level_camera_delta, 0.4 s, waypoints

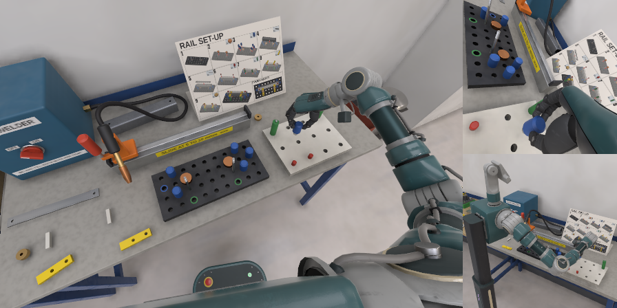R 226 566 448, 2 100 0, -93 2 36, 20, tips 15 30 124, 24 65 125, 6 65 125, -10 43 56, -22 42 51. Base. Head -9 59. Camera 700, 0 86 51, 100 0 0

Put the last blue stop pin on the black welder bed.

R355501442499471501485t503523491i498486495m500490496r500500500l501500500 B500500500
